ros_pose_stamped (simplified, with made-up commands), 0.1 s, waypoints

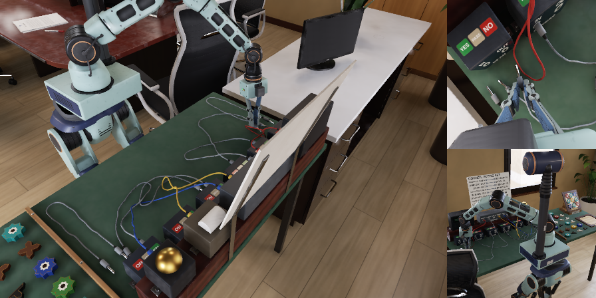R 497 396 39, 16 -6 -98, -37 -93 0, 12. Base. Camera 1016 -535 833, -43 60 -67, 79 61 3
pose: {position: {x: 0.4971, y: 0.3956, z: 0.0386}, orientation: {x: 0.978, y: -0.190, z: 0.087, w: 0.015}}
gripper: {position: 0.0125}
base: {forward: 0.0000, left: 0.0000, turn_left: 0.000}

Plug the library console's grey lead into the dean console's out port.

pose: {position: {x: 0.4922, y: 0.3855, z: 0.0486}, orientation: {x: 0.993, y: -0.079, z: 0.086, w: 0.008}}
gripper: {position: 0.0000}
base: {forward: 0.0002, left: 0.0000, turn_left: 0.000}
